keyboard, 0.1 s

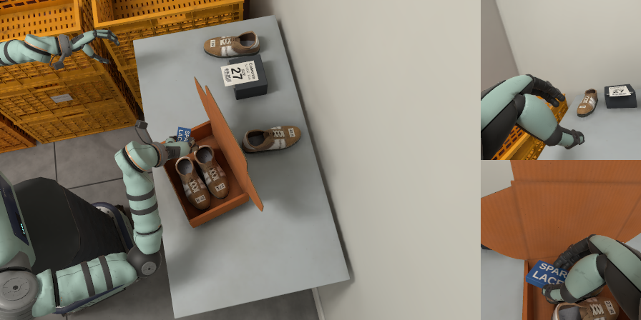R -169 1066 408, -3 79 62, 99 12 -11, 31, tips 13 17 105, 17 58 105, 3 62 105. L -405 1072 702, 71 70 -12, -56 45 -69, 53, tips 13 -7 105, 18 -72 105, 3 -72 105. Base. Camera 1266, 0 95 31, 100 0 0

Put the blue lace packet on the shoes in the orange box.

R> d8 f15 s12 k3 e1 l1 x15
